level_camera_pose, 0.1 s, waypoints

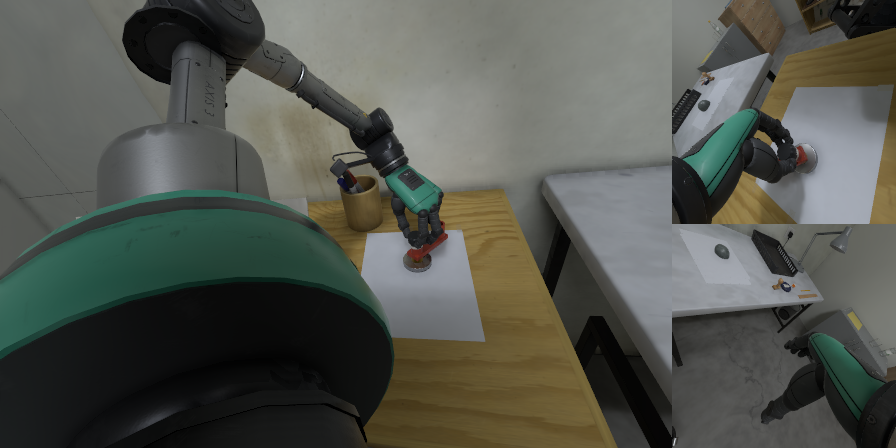R 420 196 -270, 0 100 0, 92 0 39, 96, tips 15 -12 123, 21 106 124, 4 106 125, -13 107 122, -28 104 102. L 76 407 469, 0 100 0, -62 0 78, 21, tips 15 -26 124, 24 -60 126, 6 -63 125, -10 -43 56, -22 -42 51. Base. Head 67 32. Camera 461, -12 59 80, 98 20 0
R605549183500600500592500539096t500500500i500500500m500500500r500500500l500500500 L519602367500600500438500578021t500500500i500500500m500500500r500500500l500500500 B500500500 E500500

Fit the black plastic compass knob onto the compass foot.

L519603367499600501476499597006t503471490i497515494m500513495 E498500
